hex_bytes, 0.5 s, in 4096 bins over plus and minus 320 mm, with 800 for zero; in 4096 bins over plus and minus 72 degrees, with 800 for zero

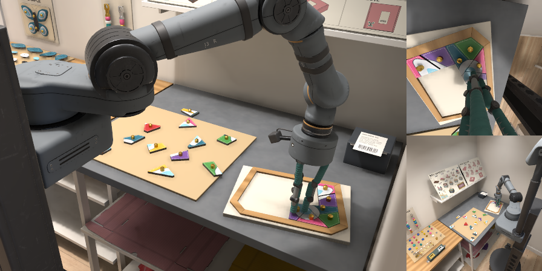R 241 629 746, -8 99 -7, 24 -5 -97, 19. Base. Camera 666, 1 50 86, 100 -1 0

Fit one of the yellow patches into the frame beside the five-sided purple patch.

7D37DC7767FE8027EBDA2800800800
